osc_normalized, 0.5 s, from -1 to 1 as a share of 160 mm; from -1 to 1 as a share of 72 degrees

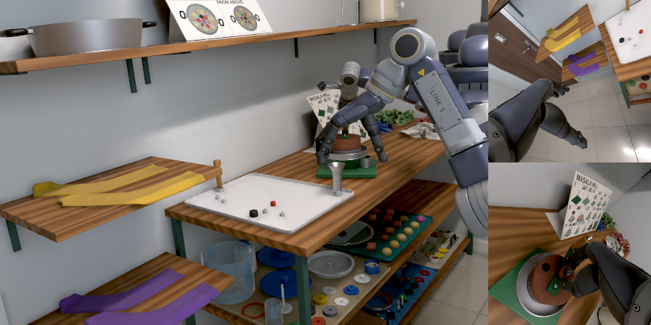R 468 -505 191, 0 0 -100, 24 -97 0, 24, tips 14 26 125, 24 65 126, 5 66 125, -10 43 56, -22 41 51. L 322 351 308, 0 0 -100, -100 0 0, 96, tips 15 12 123, 21 -106 124, 4 -106 125, -13 -107 122, -28 -104 102. Base. Camera 198 1249 567, 36 -89 -27, -93 -35 -9

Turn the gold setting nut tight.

[0.005, 0.002, -0.002, 0.005, 0.004, 0.507, 0.31, -0.016, -0.136, 0.026, 0.009, 0.095, 0.017, -0.001, 0.080, 0.019, 0.000, 0.000, 0.000, 0.000, 0.000, 0.000, 0.000, 0.000, 0.000, 0.000, 0.000, 0.000, -1.00, 0.000, 0.000, 0.000, 0.000, 0.000, 0.000, 0.000, 0.000, 0.000, 0.000, 0.000, 0.000, 0.000, 0.000, 0.000, 0.000, 0.000, 0.000]
